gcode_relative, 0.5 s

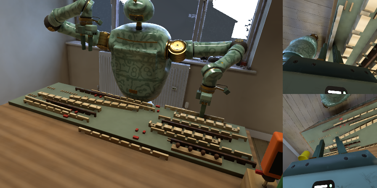R 357 -206 1049, 0 0 -100, 14 99 0, 37. L 338 443 813, 0 0 -100, 100 0 0, 19. Base. Camera 1196 416 1231, -87 -30 -39, -36 93 8

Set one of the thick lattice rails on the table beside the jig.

T1 G91 G1 X26.2 Y44.1 Z-33.6 A0.1 B0.1 C-19.1 S35.5
T2 G91 G1 X34.9 Y-19.0 Z56.8 A0.1 B-0.1 C0.0 S30.3
